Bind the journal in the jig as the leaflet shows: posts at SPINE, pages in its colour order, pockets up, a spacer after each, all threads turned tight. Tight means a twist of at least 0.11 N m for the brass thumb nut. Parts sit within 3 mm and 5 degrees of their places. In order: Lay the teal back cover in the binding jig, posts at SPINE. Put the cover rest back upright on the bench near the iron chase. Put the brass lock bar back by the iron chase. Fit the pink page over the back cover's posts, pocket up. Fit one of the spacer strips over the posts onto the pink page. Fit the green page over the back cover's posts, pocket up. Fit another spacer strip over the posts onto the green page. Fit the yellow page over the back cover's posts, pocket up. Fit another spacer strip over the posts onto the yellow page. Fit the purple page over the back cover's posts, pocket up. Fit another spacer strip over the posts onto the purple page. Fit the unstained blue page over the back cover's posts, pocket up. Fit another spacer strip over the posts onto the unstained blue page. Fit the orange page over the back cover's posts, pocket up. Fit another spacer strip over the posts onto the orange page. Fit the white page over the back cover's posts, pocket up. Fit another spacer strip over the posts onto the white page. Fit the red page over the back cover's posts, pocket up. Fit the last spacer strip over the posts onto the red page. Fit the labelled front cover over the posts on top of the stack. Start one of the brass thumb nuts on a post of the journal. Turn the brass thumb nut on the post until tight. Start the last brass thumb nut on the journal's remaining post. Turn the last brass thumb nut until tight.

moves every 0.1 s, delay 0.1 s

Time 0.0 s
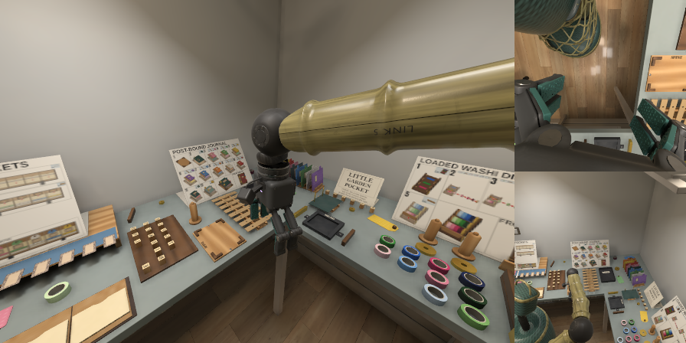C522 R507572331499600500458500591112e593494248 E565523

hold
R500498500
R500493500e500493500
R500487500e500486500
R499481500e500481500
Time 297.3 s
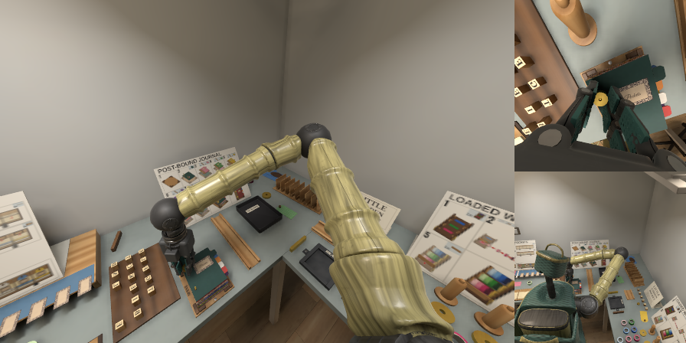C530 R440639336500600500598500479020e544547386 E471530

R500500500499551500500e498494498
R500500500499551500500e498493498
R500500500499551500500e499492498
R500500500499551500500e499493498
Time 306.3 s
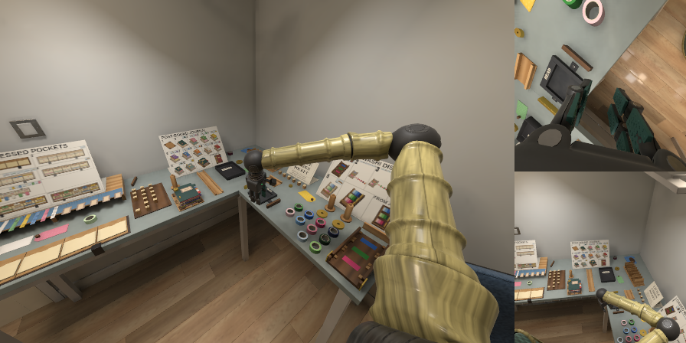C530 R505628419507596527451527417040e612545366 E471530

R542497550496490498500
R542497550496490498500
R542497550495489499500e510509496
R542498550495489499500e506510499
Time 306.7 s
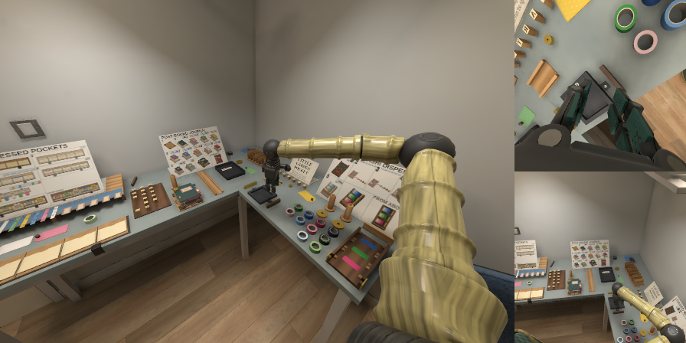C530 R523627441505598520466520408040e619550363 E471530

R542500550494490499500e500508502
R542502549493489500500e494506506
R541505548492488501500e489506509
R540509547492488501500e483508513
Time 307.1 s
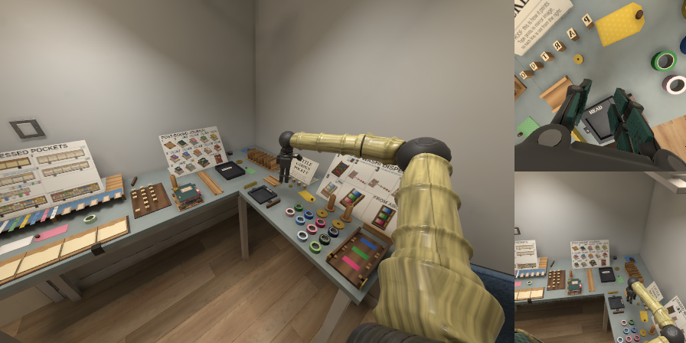C530 R542629462502600509482509402040e616553365 E471530

R535517540493489500500e480512516
R525524530495490500500
R514524516498493500500
R504519505500497500500
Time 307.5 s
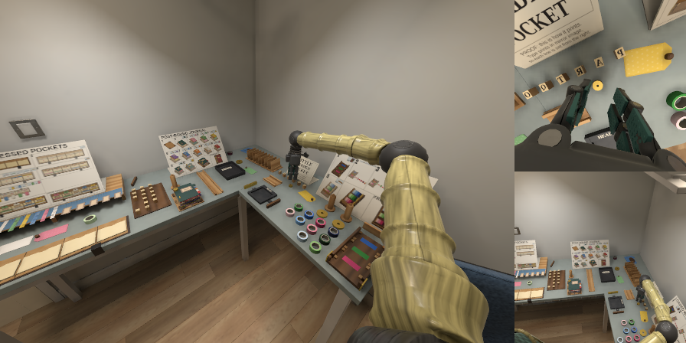C530 R553637475500600499496499400040e609558370 E471530

R499509500
R498502499
hold
R499499499
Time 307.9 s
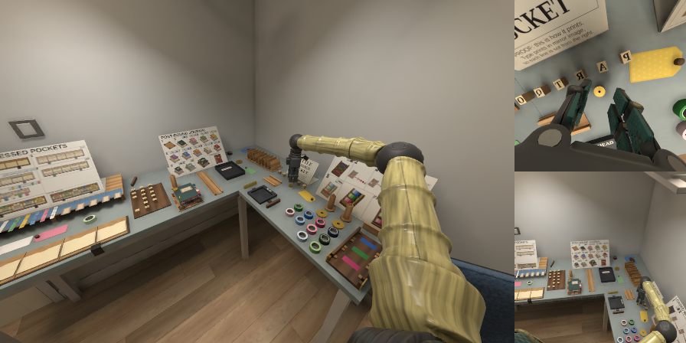C530 R553640476500600500497500400040e608559371 E471530

R499500499500499500500
R500500500500495500500
R500500500500491500500
R498500499500483499500
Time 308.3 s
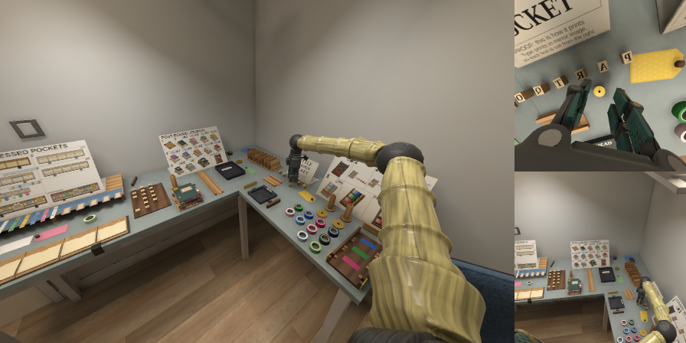C530 R553640476500600500504500400040e608559371 E471530

R497501499500475499500
R496501499501470500500e501505501
R497502500501470500500e502506500
R498505500500473500500
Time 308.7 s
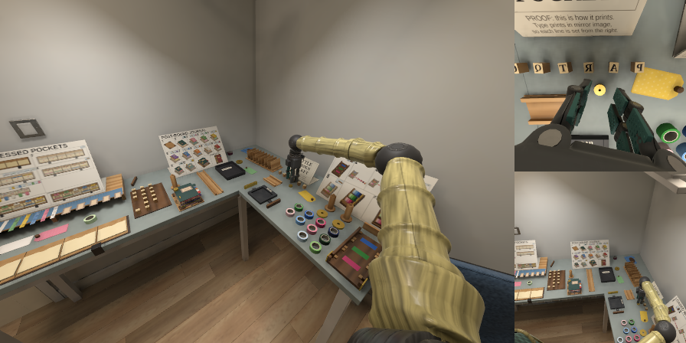C530 R552641476500600500544500410040e609560372 E471530

R498508500500478499500
R498514499500487499500
R499519498500495500500
R500520499
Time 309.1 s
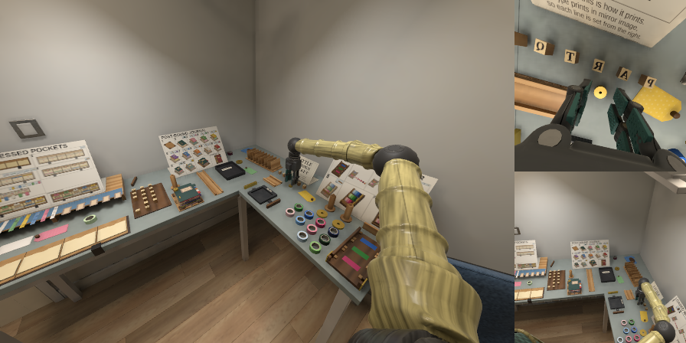C530 R552647476500600500562500422040e607562373 E471530

R500517500
R499509500
hold
hold
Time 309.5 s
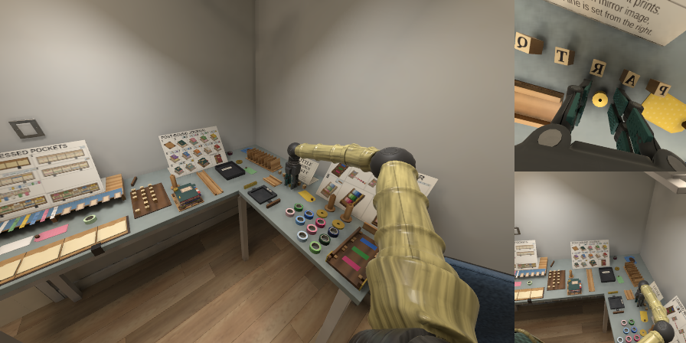C530 R552653476500600500562500422040e606564373 E471530

hold
hold
hold
R500499499
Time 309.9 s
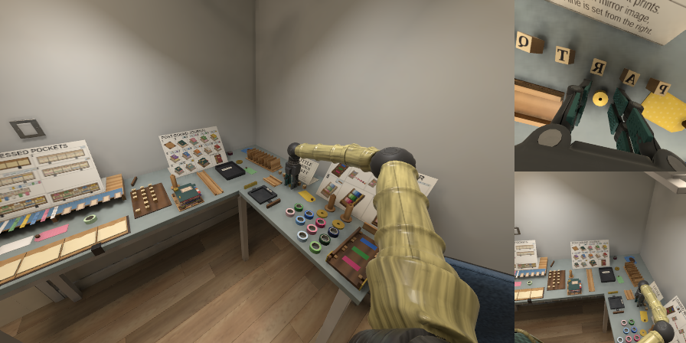C530 R552652476500600500562500422040e607564373 E471530

hold
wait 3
R500499500500500500476
hold
hold
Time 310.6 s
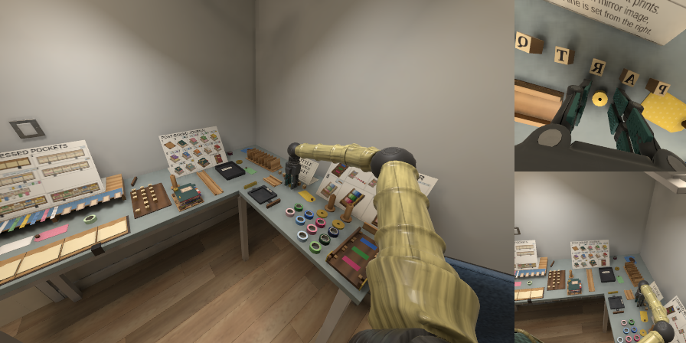C530 R552652476500600500562500421038e607564373 E471530

R499499499
hold
hold
R500499499500500500495
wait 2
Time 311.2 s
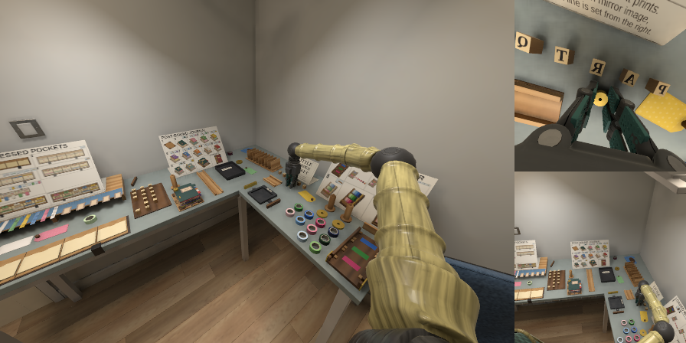C530 R552652476500600500562500421020e607564373 E471530

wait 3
R499491500e502501499
R498481499
R491471497500494499500
R481464494500487499500
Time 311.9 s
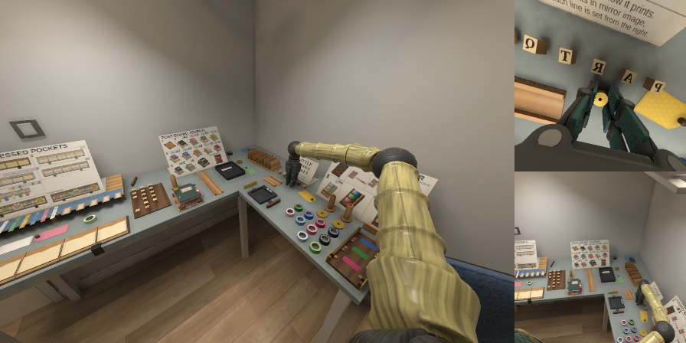C530 R551648476500600500563500422020e607562372 E471530

R462467490499482498500
R447476485498479497500e478489509
R437485483498479496500e472491511
R434490482498479497500e468493513
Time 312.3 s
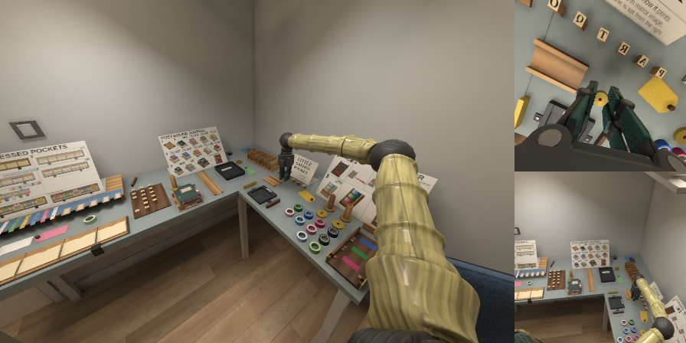C530 R534636471503600499582497442020e598556375 E471530

R434492481498480499500
R436495481498481500500
R438496482498481500500e465494511
R436496481498481500500e463497511
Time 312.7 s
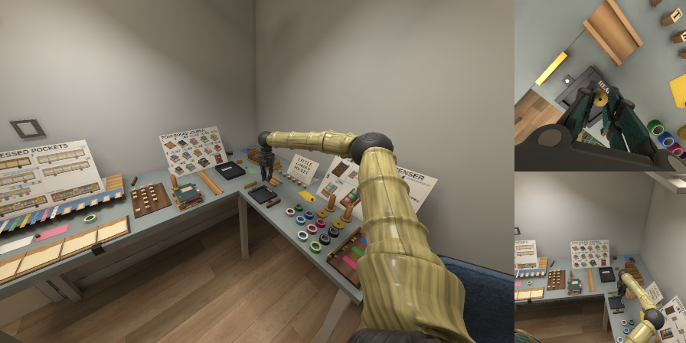C530 R506633463506600497595493469020e584553381 E471530

R436495481499482500500e462496510
R435494480499482500500e459496509
R436494479499482500500e458497508
R437495480499482501500e458499507
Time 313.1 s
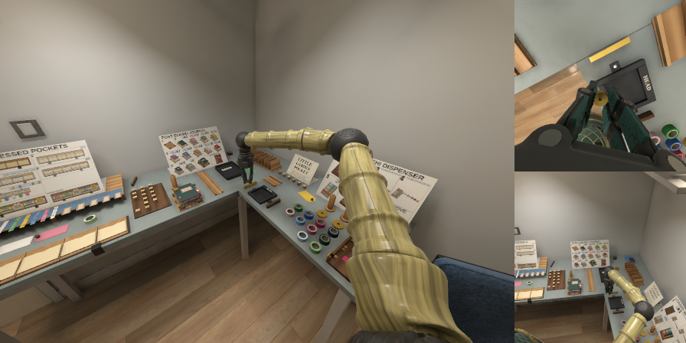C530 R479631455508600497600492497020e566551385 E471530

R437493481499481501500e458497504
R437493480499481502500e456499504
R436492479500481502500e456499502
R436493479500481502500e454501501
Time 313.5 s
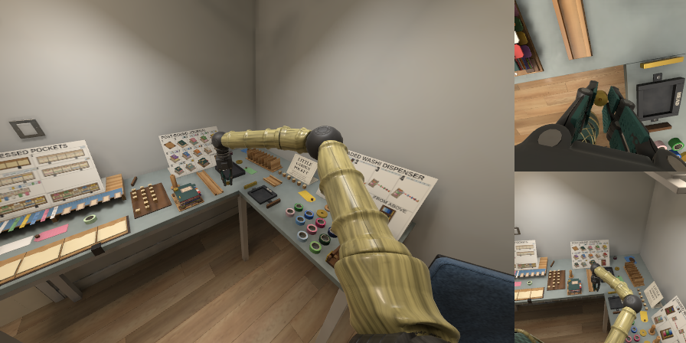C530 R452628446507600497597494525020e547550386 E471530

R436492479500481502500e454502499
R437493479500480503500
R436495478501478503500
R438498478501478503500e454505494
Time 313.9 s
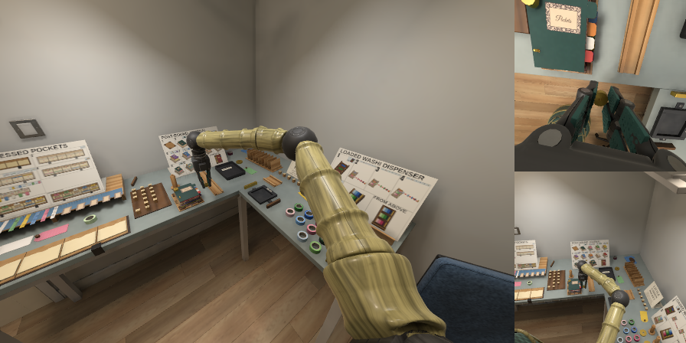C530 R424625438504600498585497552020e526551385 E471530

R446505481501478503500e461511495
R458513485501480503500e470515497
R477518492501487502500e483513499
R492517497501494501500
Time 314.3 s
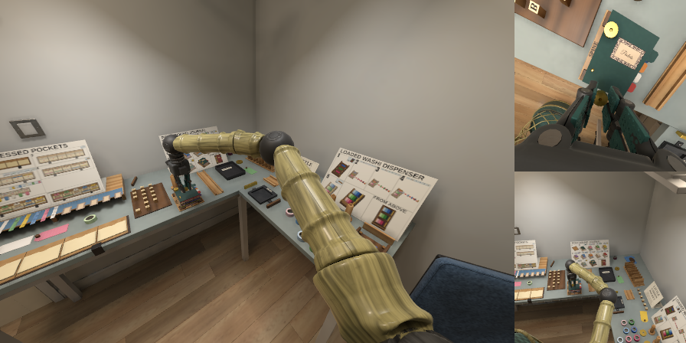C530 R403629430501600500566500575020e512556383 E471530

R499511499500498501500
hold
hold
hold
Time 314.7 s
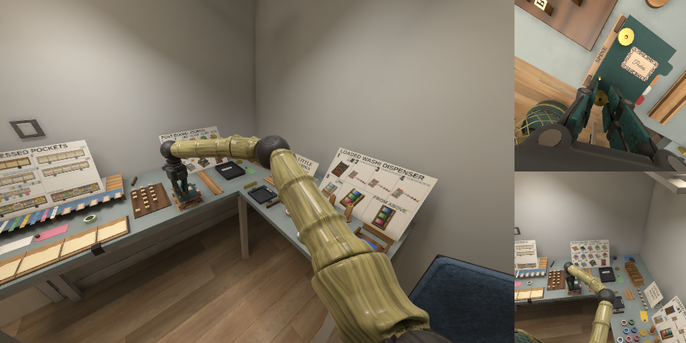C530 R402633430500600500563500578020e512557384 E471530

R494502502
R488506505
R485510505
R487510504
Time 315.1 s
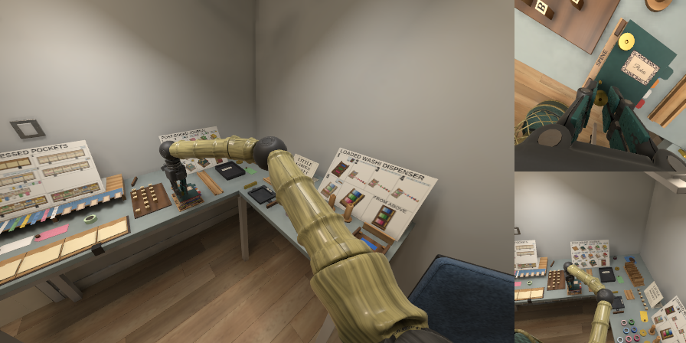C530 R399634431500600500563500578020e507560382 E471530

R493509502
R498508501
R500508500
R500510500
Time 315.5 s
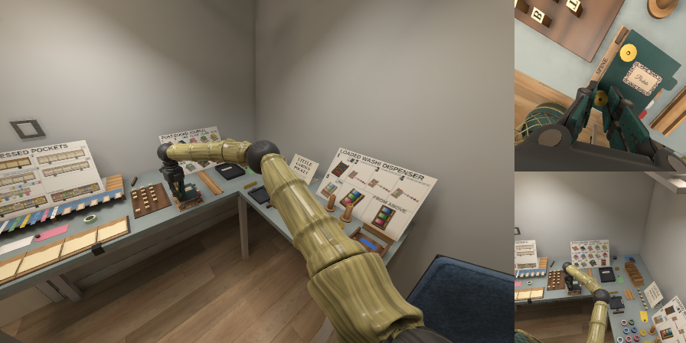C530 R396637432500600500563500577020e504561382 E471530

hold
hold
hold
hold
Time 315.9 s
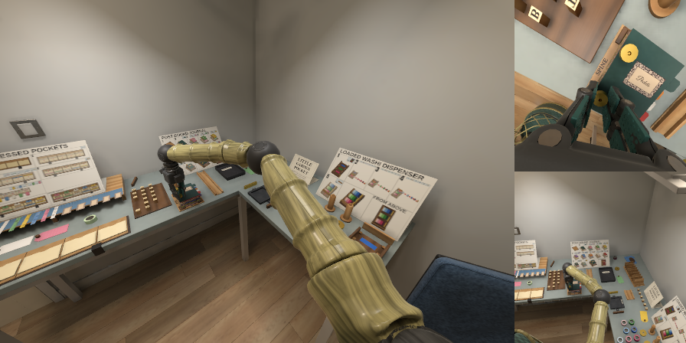C530 R396639432500600500563500577020e504562382 E471530

hold
hold
hold
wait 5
R501501500500503500500
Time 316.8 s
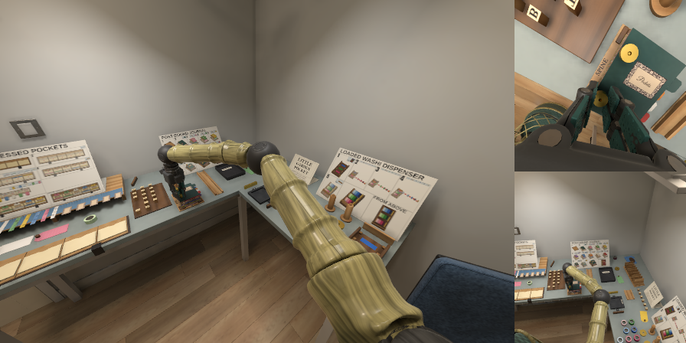C530 R396639432500600500563500577020e504562382 E471530

R500501499500522500500e494482495
R500502499500542500500e487467489
R500501499500551500500e486468488
R500501500499553500500
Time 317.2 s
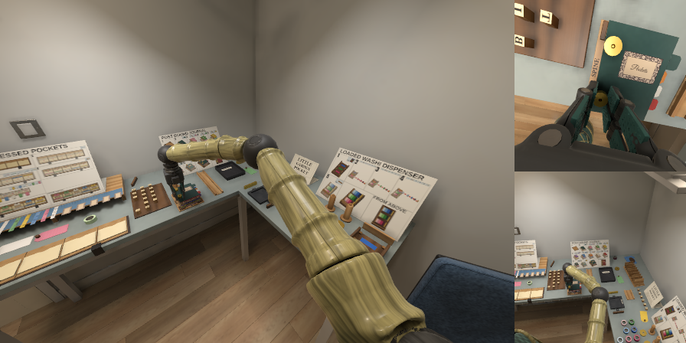C530 R396639432500600500593500537020e500552379 E471530

R501501500499554500500
R501501500500553500500
R500501499500553500500
R500501499500553500500e494491495
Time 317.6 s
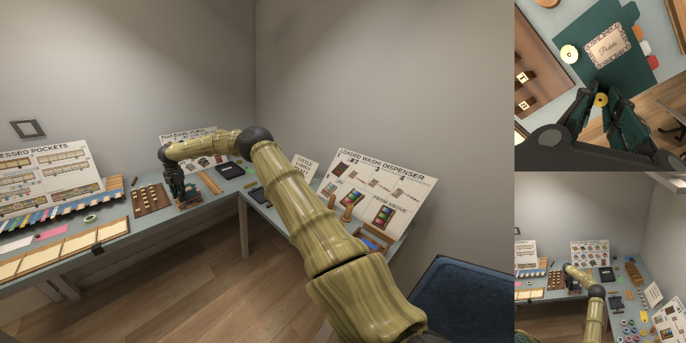C530 R396639432500600500591500459020e497546376 E471530

R500501499499553500500
R501501500499553501500
R500501499500553500500e493490493
R500501499500555500500
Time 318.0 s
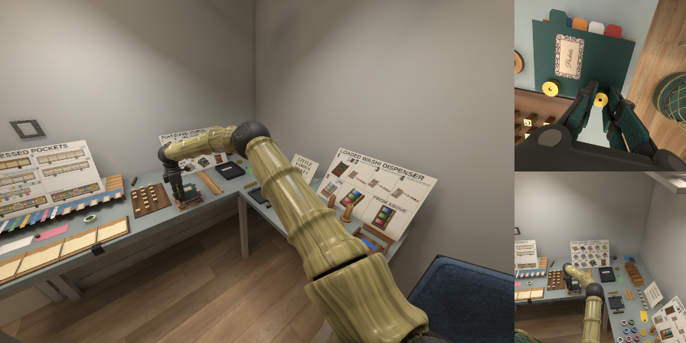C530 R396639432500600500534500406020e494542373 E471530

R500501499499555500500
R500502499499555500500
R500502499499556500500e490491491
R500502499500555500500
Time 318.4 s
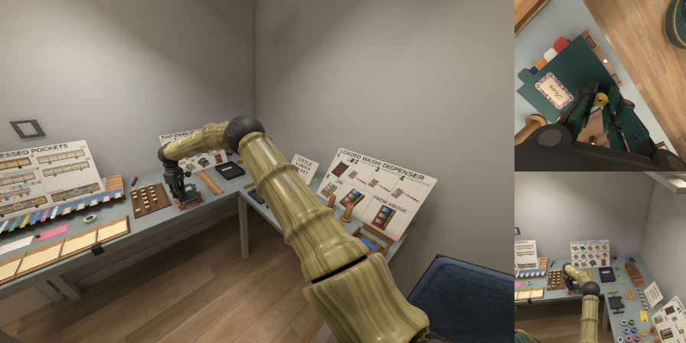C530 R396639432500600500454500411020e489538370 E471530

R501502499499555500500
R500502499499555500500e489493491
R500502499499555500500
R501502499499556500500
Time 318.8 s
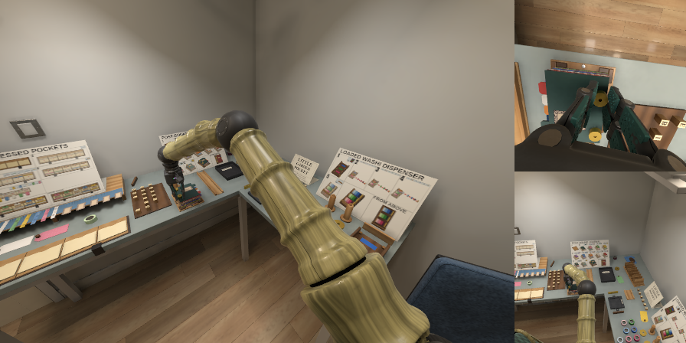C530 R396639432500600500404500474020e484534365 E471530

R500502499500556500500
R500502499500555500500e486494488
R501502499499555500500
R501502499499555500500
